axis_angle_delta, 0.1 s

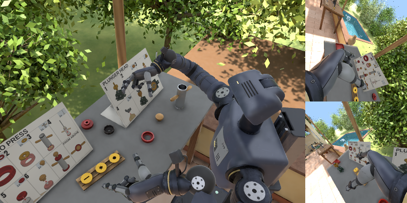R 472 -169 1198, 11 88 -46, 99 -11 2, 96, tips 15 -12 123, 23 104 125, 6 106 125, -10 40 69, -21 38 62. L 472 232 1261, 69 -64 -34, -62 -76 16, 70, tips 15 12 123, 15 -103 125, 6 -43 75, -10 -40 66, -21 -39 60. Base. Camera 384 550 1858, 2 -71 -70, -100 -6 3

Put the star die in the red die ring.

right position: -0.9 -1.1 -0.7; rotation: -0.96 0.23 -0.19 2.6; gripper: 7.9; thumb: 0.0 1.0 0.1; index: 0.0 -1.3 0.1; middle: 0.0 -1.2 0.0; ring: 0.0 0.0 -0.2; little: 0.1 0.1 -0.2
left position: 0.6 -0.9 -1.5; rotation: 0.68 0.74 0.00 1.6; gripper: 5.3; thumb: 0.0 -1.2 0.1; index: 0.0 1.2 0.1; middle: 0.0 0.0 0.0; ring: 0.0 0.0 0.0; little: 0.0 0.0 0.0
base: 0.0 0.0 0.0
